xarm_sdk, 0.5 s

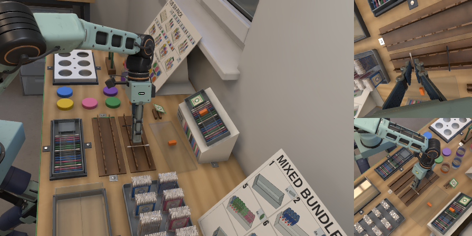R 480 92 54, 8 -32 -94, -26 91 -34, 11. Camera 480 -592 701, 13 77 -63, 98 -2 18
arm.set_servo_cartesian([480.3, 92.4, 53.6, -160.4, -0.4, -164.4])
arm.set_gripper_position(68)

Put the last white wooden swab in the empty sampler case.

arm.set_servo_cartesian([488.6, 92.4, 47.5, -160.2, 0.3, -164.1])
